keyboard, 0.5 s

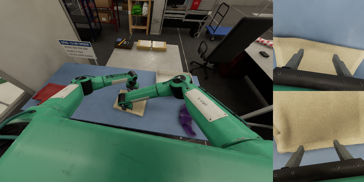R -84 757 344, 4 99 15, 96 0 -28, 80. L -38 758 519, -2 100 -7, 96 0 -26, 78. Base. Head 10 55. Camera 810, 0 82 57, 100 0 0

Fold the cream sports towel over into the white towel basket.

R> a1 f11 s6 L> a1 f12 w2 q1
